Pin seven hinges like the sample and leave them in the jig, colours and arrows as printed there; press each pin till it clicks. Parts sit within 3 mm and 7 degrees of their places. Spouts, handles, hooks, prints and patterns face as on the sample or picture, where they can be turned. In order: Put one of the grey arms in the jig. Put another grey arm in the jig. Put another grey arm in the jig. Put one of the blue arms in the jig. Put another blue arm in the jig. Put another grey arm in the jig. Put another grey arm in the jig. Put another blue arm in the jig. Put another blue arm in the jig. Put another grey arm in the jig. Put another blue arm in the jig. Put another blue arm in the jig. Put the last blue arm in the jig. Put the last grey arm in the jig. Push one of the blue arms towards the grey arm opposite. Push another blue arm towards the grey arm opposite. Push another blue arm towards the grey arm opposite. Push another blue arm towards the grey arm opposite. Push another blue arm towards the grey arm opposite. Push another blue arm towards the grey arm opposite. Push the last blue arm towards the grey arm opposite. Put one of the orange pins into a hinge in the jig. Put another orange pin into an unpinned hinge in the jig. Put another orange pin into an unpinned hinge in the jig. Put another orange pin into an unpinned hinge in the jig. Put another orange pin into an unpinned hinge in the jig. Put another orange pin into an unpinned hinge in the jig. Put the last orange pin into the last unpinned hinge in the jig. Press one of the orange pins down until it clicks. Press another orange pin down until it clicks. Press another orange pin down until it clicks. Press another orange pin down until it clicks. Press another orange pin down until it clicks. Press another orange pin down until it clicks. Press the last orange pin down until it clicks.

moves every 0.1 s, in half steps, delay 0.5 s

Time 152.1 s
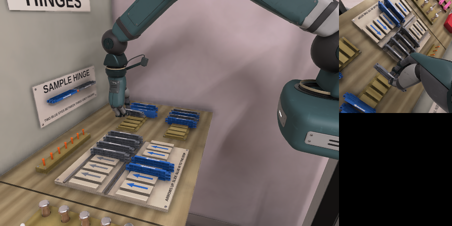C525 R465583429516580558478560423005t515536624i524555625m507555625e529472403

R483500394
R483500394
R484506396t499504499i500499500m499497498
R484512398
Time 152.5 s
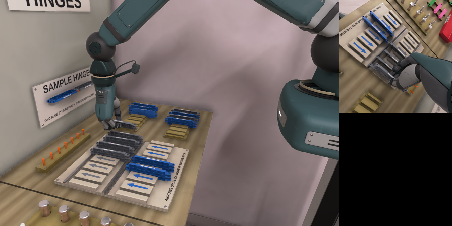C525 R461583406516580558478560423005t515536624i524555625m507555625e527471392

R488522424
R494532455
R497526480
R498514490
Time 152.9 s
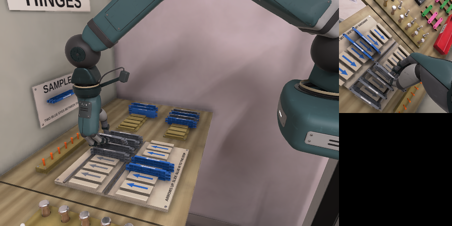C525 R458583383516580558479560423005t515536624i524555625m507555625e525473380

hold
R500502500
hold
hold
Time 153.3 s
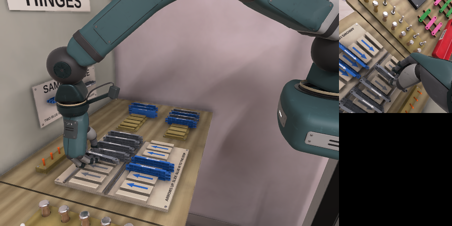C525 R455588369516580558479560423005t515536624i524556625m506555625e523479372

hold
R502508513
R506518523
R506520523500498500500
R504514515
R503508508
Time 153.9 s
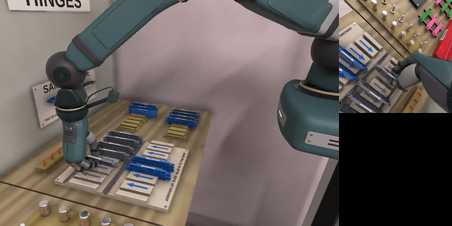C525 R455589368516580558479560423005t515536624i524556625m506555625e522480371

R501506504
hold
hold
hold
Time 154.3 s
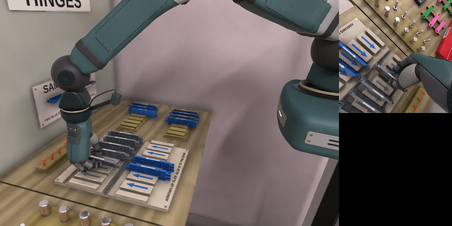C525 R456592371515580558480560423005t515536624i524556625m506555625e522481373

R500500503t500502500m500499500
R501500504t501500500i499500500m500499500
R503500506t500498500i500502500m500502500
R502498507500502500500t500496500i500505500m500504500
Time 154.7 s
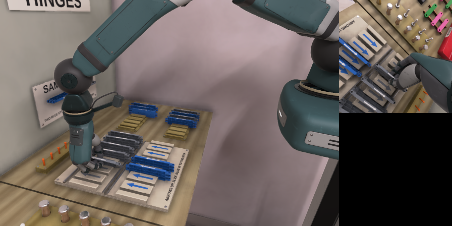C525 R456593373515580558480560423005t515536624i524556625m506555625e521481373

R502500507t500495500m500505500
R502500510t500497500i500504500m500505500
R503500511i500503500
R503500511500502500500m500502500
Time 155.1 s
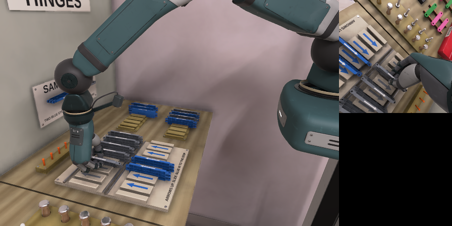C525 R456593373515580558480560423005t515535625i524556625m506555625e521481374

R503502508
R502502507m500501500
R501500504
hold
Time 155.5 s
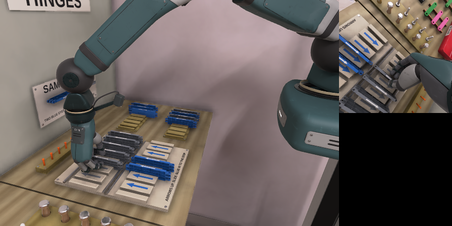C525 R457593375516580558479560423015t515531625i524561625m506560625e521481374

hold
R499492496t500501500
R497484492t501507498i500498499m500498499
R498476493t500501500i500501500m501500500
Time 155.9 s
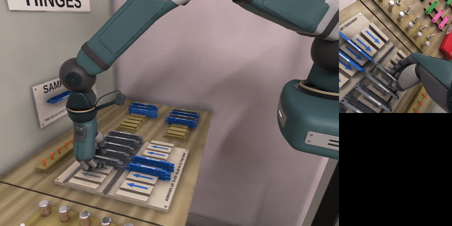C525 R457594376516580558478560423017t515531624i524563625m506562625e521480375

R503474497t501508498i500497499m500497499
R514474517500498500500t501514496i499494499m499494498
R532478539500496500500t502520492i499490497m499491496
R549486562500496500500t499493502i500502501m500502501
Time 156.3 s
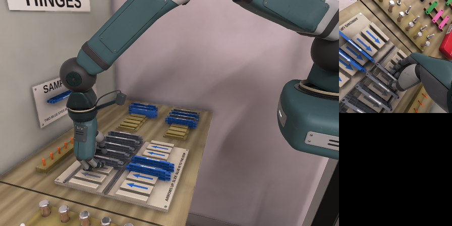C525 R457593376516580558478560423017t515531624i524563625m506563625e522480375

R559494577500496500500i501505502
R565498583500496500500
R566500584500496500500
R566500584
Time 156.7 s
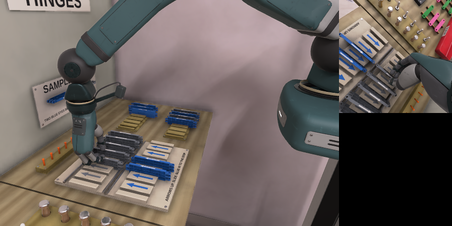C525 R458588377516580558479560423005t516540622i523559624m506559624e524476376

R563500584500498497500
R563500584
R565500583
R565498583
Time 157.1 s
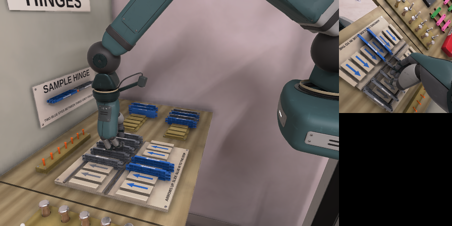C525 R470586391513580559481560422011t515535624i524561625m506561625e529466383

R566500584500502500500
R565500583500504500500
R563500584500504500500
R562500583500504500500
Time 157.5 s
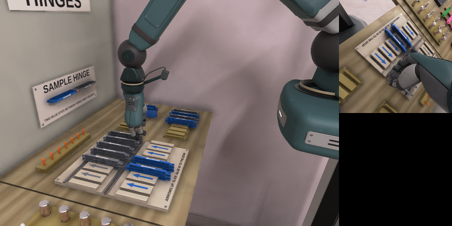C525 R484586409513580559483560422013t515533624i524561625m506561625e535460392

R560504578500506500500
R548510560
R532516542
R516514521500502500500
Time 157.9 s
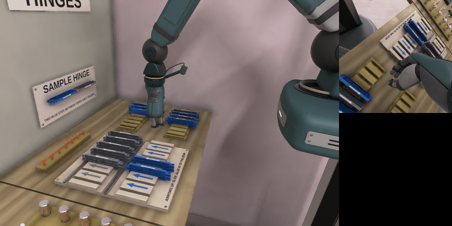C525 R498586427514580559482560422013t515533624i524561625m506561625e542456402

R506508508
R503502503
hold
hold
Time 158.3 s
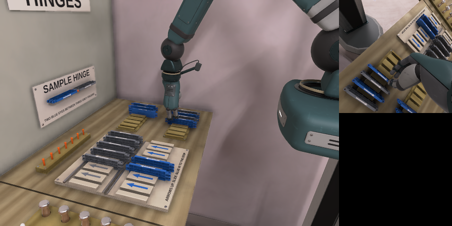C525 R510587443515580558479560423013t515533624i524561625m506561625e547455411

hold
R506512497
R514522494
R513526496
